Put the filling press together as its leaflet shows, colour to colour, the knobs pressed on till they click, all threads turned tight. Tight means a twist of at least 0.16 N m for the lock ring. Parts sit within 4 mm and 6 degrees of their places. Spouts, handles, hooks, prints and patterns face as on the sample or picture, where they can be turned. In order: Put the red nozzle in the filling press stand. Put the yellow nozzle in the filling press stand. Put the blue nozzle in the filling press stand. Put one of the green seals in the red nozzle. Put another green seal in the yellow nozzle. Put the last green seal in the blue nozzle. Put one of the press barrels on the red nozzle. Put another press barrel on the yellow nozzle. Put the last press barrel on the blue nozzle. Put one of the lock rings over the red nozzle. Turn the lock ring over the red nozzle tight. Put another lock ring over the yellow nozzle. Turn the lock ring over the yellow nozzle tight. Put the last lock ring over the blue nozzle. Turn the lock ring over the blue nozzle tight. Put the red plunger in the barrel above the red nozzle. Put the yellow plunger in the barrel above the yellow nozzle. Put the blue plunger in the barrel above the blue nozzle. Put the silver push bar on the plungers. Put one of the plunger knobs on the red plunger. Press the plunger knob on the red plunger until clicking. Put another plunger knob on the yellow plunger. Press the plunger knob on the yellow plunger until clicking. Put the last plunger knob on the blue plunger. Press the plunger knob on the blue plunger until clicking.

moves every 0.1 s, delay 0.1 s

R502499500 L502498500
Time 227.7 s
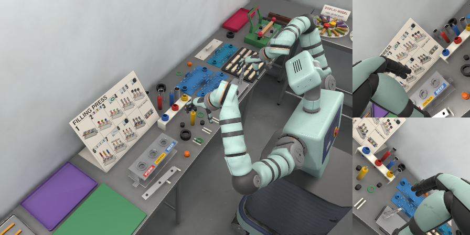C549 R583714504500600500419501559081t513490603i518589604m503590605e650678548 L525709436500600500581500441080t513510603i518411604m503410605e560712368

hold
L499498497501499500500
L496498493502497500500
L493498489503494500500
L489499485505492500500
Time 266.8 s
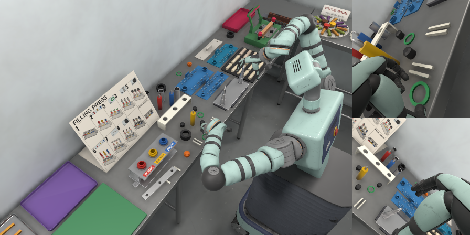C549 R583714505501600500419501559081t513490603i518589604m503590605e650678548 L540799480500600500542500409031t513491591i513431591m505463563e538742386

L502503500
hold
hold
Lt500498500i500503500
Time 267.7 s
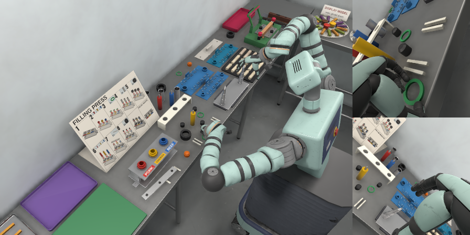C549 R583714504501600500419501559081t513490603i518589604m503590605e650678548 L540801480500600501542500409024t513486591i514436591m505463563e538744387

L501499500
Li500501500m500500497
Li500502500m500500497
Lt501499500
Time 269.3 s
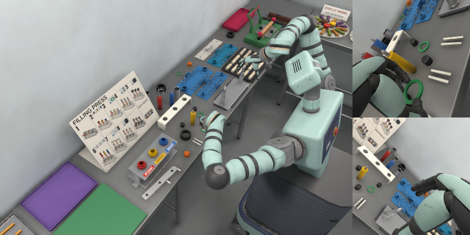C549 R583714505501600500419501559081t513490603i518589604m503590605e650678548 L536781477500600501542501409018t513482590i514439591m505463559e540733383

L462483470
L459489468
L459492468i500501500m500500501
L459493468
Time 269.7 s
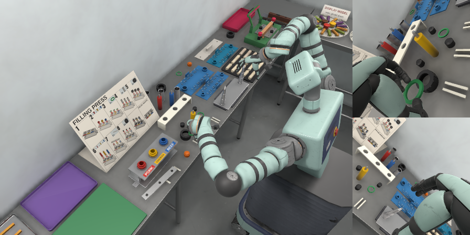C549 R583714504501600500419501559081t513490603i518589604m503590605e650678548 L519774464500600501541501409019t513482590i514439592m505463560e548726373

L458493468
L459493468
L459493468
L459493468
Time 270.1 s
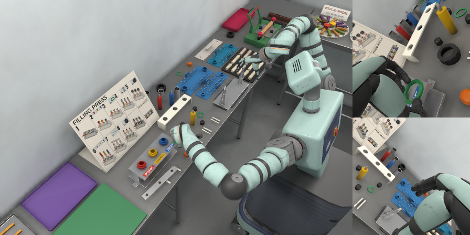C549 R583714505501600500419501559081t513490603i518589604m503590605e650678548 L500772450501600501541501409018t513482590i514439592m505463561e552724369

L459492468
L459492468
L460493469499501500500e486509515
L463494471
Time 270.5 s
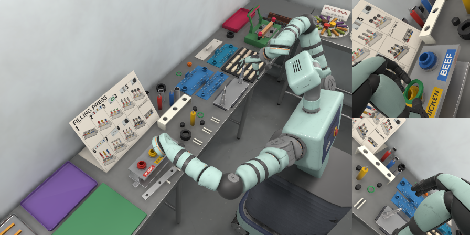C549 R583714504501600500419501559081t513490603i518589604m503590605e650678548 L481769435501600501541501409018t513482590i514439592m505463561e550726371

L466495474
L472499478
L479502484
L489507491
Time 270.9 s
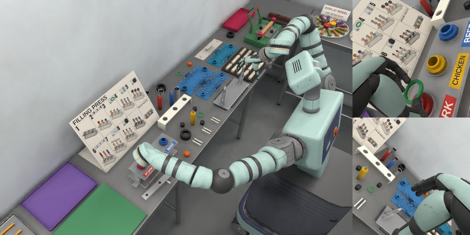C549 R583714504501600500419501559081t513490603i518589604m503590605e650678548 L467768424501600502540501408018t513482590i514439592m505463561e543731378

L497510497
L501506500
hold
hold
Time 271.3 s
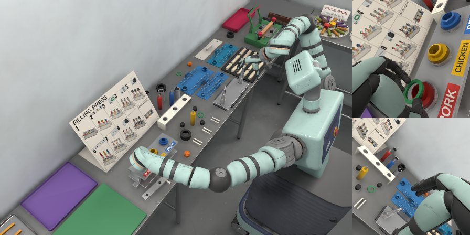C549 R583714504501600500419501559081t513490603i518589604m503590605e650678548 L464772422501600501540500409018t513482590i514439592m505463561e541733381

hold
hold
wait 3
L502501501502500503500
L501504502504500505500
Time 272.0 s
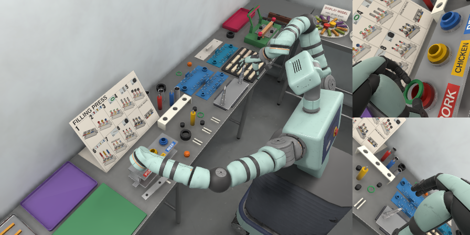C549 R583714505501600500419501559081t513490603i518589604m503590605e650678548 L464772423500600501540501409018t513482590i514439592m505463561e541733381

L501504501
L502503500
L502502500
hold
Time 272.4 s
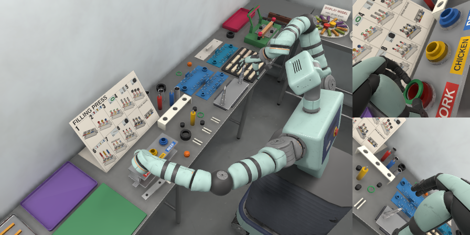C549 R583714504501600500419501559081t513490603i518589604m503590605e650678548 L464774423496600504540505409018t513482590i514439592m505463561e543734378

hold
L502499500
hold
hold
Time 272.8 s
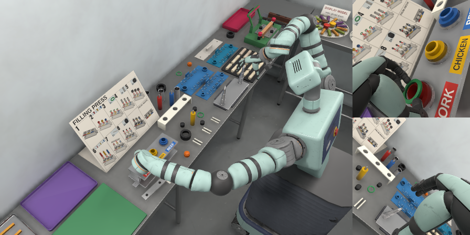C549 R583714505501600500419501559081t513490603i518589604m503590605e650678548 L464775423496600504540505409018t513482590i514439592m505463561e543734378

L502498500500502500500
L502498500500504500500
Lt500501500i500499500
Lt500502500
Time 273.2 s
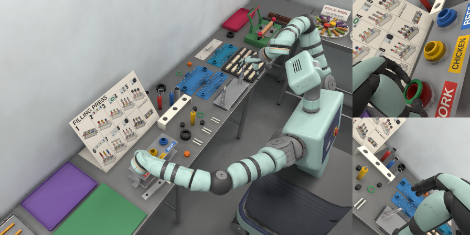C549 R583714504501600500419501559081t513490603i518589604m503590605e650678548 L464775423497600504537505407018t513482590i514439592m505463561e542734379

Lt500503500i500498500
L502496500t500503500i500497500
L502488501t498506501i499493500m500500501
L504481504t499505501
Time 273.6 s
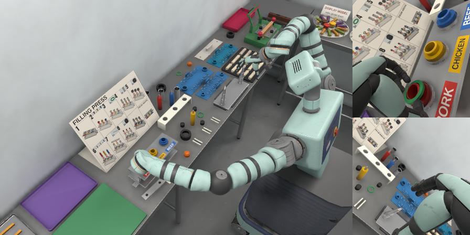C549 R583714504501600500419501559081t513490603i518589604m503590605e650678548 L464774423497600504537505407023t513486590i514436592m505463561e542734379

L513481515500496500500m500500501
L523485528500493500500
L530491537500492500500
L533496541500492500500
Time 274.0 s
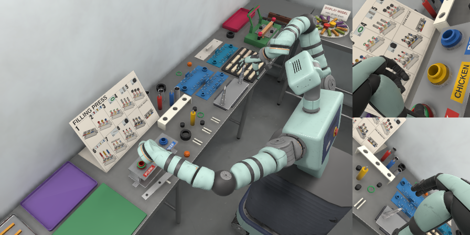C549 R583714504501600500419501559081t513490603i518589604m503590605e650678548 L471768432496600503544505410030t512490591i513431592m505463562e545730376

L533498543500492499500
L533499543500491499500
L534499543500491499500e496495508
L534499543501491499500e493498511
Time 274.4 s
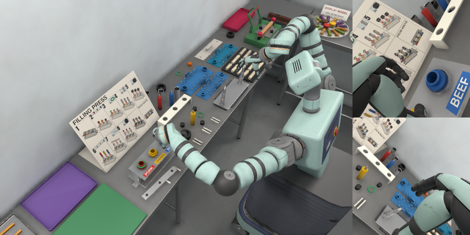C549 R583715505501600500419501559081t513490603i518589604m503590605e650678548 L485768451497600502555503417030t513490591i513431592m505463562e547727374

L534499543501491499500
L533499543500491499500
L533499543500491500500
L533500543500490500500
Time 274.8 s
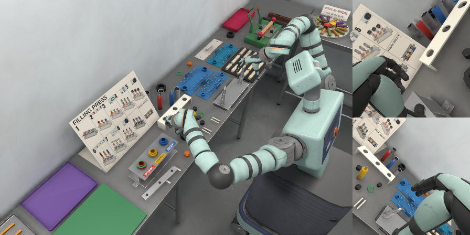C549 R583714504501600500419501559081t513490603i518589604m503590605e650678548 L499768470497600501566503425030t513490591i513431592m505463562e543727380

L533499542500490499500
L534499543501491499500
L534500543501491499500
L534499542500491499500e490497549
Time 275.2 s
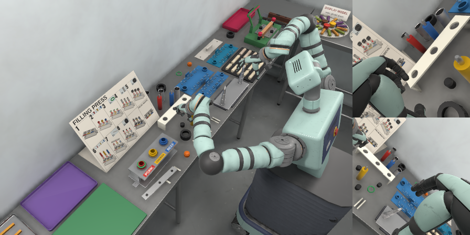C549 R583714505501600500419501559081t513490603i518589604m503590605e650678548 L513769489498600501576503435030t513490591i513431592m505463562e536729395

L533499542500491499500
L533500543500491500500
L533505542500490500500
L531510539500490499500
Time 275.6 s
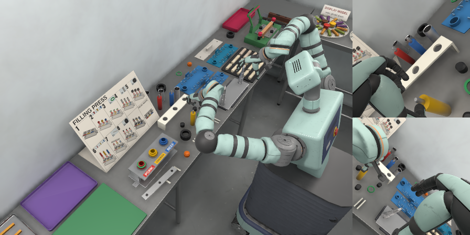C549 R583714505501600500419501559081t513490603i518589604m503590605e650678548 L527770508498600500584502446030t513490591i513431592m505463562e533727418

L524521529501490499500
L515530518501490500500
L508531508501492500500
L503527502500494500500
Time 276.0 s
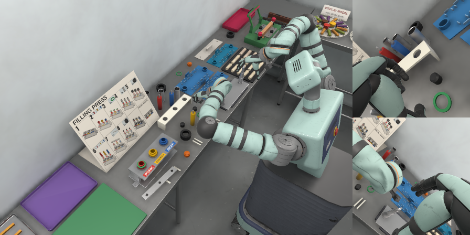C549 R583714505501600500419501559081t513490603i518589604m503590605e650678548 L536781519499600500592501460030t513490591i513431592m505463562e535729437

L501521499500496499500
L501514499
L501506499501499500500
hold
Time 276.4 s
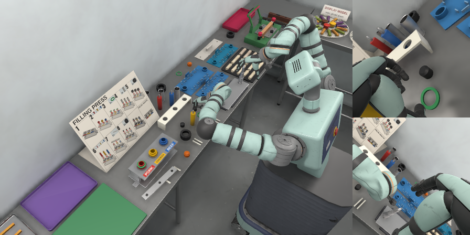C549 R583714505501600500419501559081t513490603i518589604m503590605e650678548 L536789519500600500594500465030t513490591i513431592m505463562e535734440

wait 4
L500499499
hold
hold
L501498499
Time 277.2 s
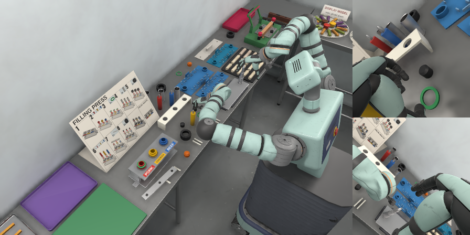C549 R583714505501600500419501559081t513490603i518589604m503590605e650678548 L536790519500600501594500465030t513490591i513431592m505463562e535735440

hold
L501499499
L501507500
L500516500
L500520500
L501520500
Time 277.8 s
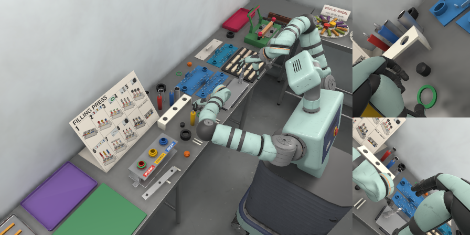C549 R583714505501600500419501559081t513490603i518589604m503590605e650678548 L536793519500600501594501465030t513490591i513431592m505463562e535737440

L501515500
L501509499
hold
hold
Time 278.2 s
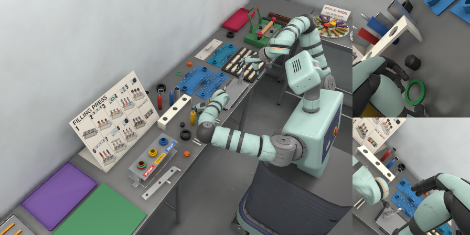C549 R583714505501600500419501559081t513490603i518589604m503590605e650678548 L535801519500600501594501465030t513490591i513431592m505463562e535741440

hold
L501500500t500497500i500503500
L501501500t501495500i501505500
Lt501494500
Lt501498500i500501500
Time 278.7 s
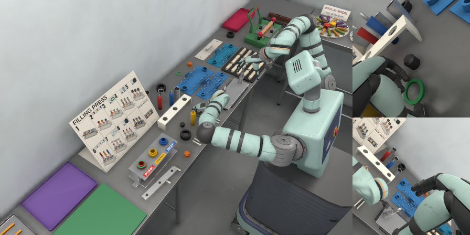C549 R583714505500600500419501559081t513490603i518589604m503590605e650678548 L536801519500600501594501465026t512488591i513434592m505463562e535742440

Lt501498499i500502499m500500499
Lm500500497
hold
Lt500498500m500500497
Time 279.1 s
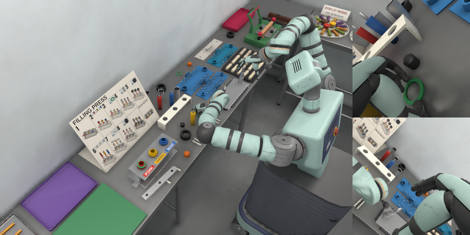C549 R583715505501600500419501559081t513490603i518589604m503590605e650678548 L535801519500600501594501465023t513485590i514436590m505463559e535742440

Li500501500
hold
Li500502500
hold
Lt500499500
Lt500498500
